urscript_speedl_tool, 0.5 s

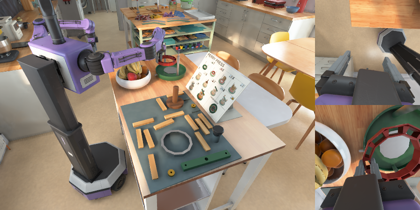R 2 629 1313, -1 100 -1, 90 2 43, 19. L -528 593 1425, 0 100 0, 19 0 -98, 94. Base. Camera 1674, -1 64 77, 100 1 0

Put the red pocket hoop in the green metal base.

speedl(in_tool([0.004, 0.054, 0.106, 0.00, -0.01, -0.02]), a=5) # right
rq_move(255) # right
speedl(in_tool([0.000, 0.000, 0.000, 0.00, 0.00, 0.00]), a=5) # left
rq_move(0) # left
set_base([0.000, 0.000, 0.000])
